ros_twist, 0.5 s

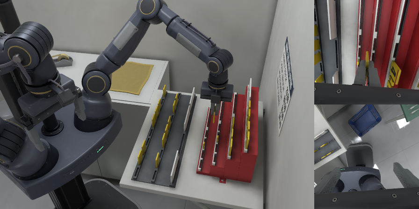R 377 -147 476, 0 0 -100, 0 -100 0, 110. L 477 399 178, 0 0 -100, 91 42 -1, 4. Base. Camera 886 -371 978, -50 56 -66, 77 63 -6

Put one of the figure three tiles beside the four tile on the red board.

right_twist: {linear: {x: 0.000, y: 0.001, z: 0.000}, angular: {x: 0.00, y: 0.00, z: 0.00}}
right_gripper: {position: 0.110}
left_twist: {linear: {x: 0.102, y: 0.093, z: 0.007}, angular: {x: 0.00, y: 0.00, z: 0.00}}
left_gripper: {position: 0.000}
cmd_vel: {linear: {x: 0.000, y: 0.000}, angular: {z: 0.000}}
